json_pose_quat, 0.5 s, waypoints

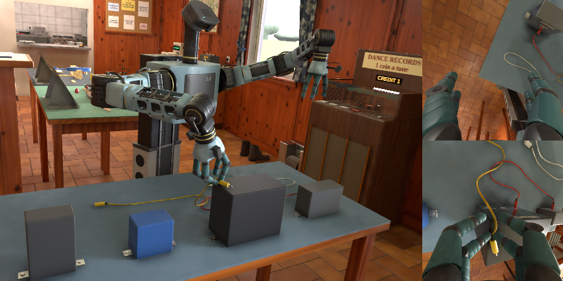R 480 -359 173, 3 38 -92, 25 89 37, 19, tips 19 -18 131, 19 17 131, -19 8 130, -19 -10 130. L 487 277 359, 0 0 -100, 0 -100 0, 112, tips 19 66 131, 19 -66 131, -19 -66 131, -19 66 131. Base. Camera 1027 -1140 571, -56 77 -29, 79 61 9
{"right": {"position": [0.480, -0.359, 0.173], "rotation": [0.008, -0.129, -0.972, -0.194], "gripper": 0.019, "thumb": [0.019, -0.018, 0.131], "index": [0.019, 0.017, 0.131], "middle": [-0.019, 0.008, 0.130], "ring": [-0.019, -0.010, 0.130]}, "left": {"position": [0.487, 0.277, 0.359], "rotation": [0.000, -1.000, 0.000, 0.001], "gripper": 0.112, "thumb": [0.019, 0.066, 0.131], "index": [0.019, -0.066, 0.131], "middle": [-0.019, -0.066, 0.131], "ring": [-0.019, 0.066, 0.131]}, "base": [0.000, 0.000, 0.000]}

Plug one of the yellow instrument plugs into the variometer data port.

{"right": {"position": [0.454, -0.346, 0.186], "rotation": [0.004, -0.148, -0.974, -0.174], "middle": [-0.019, -0.006, 0.123], "ring": [-0.019, 0.003, 0.123]}}
